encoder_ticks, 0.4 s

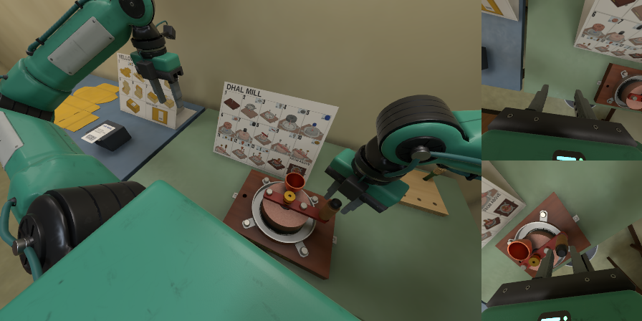R joints 108 28 -92 127 -73 85 -62, 382 -49 203, 0 1 -100, -33 -94 -1, 33. L joints 135 88 -103 122 110 -116 48, 368 460 300, 0 0 -100, 17 -99 0, 53. Torso joints 561. Base. Camera 118 45 548, 54 36 -76, 56 -83 0
3278,2367,1006,3497,1216,3020,1343,33,3588,3053,879,3440,3298,727,2599,53,561,0,0,2048

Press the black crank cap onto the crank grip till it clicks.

3290,2368,1023,3487,1244,3037,1335,33,3588,3053,879,3440,3298,727,2599,53,561,0,0,2048
